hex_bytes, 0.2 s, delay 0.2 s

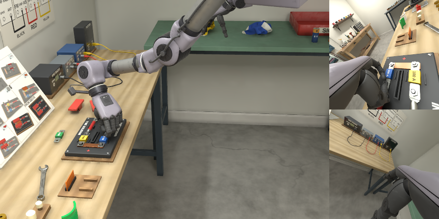R 223 521 1795, 0 100 0, -86 0 50, 96, tips 15 -12 123, 26 105 124, 5 106 125, -16 106 122, -40 102 103. L -216 670 1129, 0 100 0, -58 0 81, 3, tips 16 -33 108, 22 -60 109, 5 -44 74, -11 -40 66, -27 -38 59. Base. Camera 704, -1 46 89, 100 3 0

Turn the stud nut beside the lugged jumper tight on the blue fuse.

80080080080080080000080080080080080080080080080080080080080080080080E7FB8007F0802C18FEF8047F37F6800800800800800800800800800800800800800800800
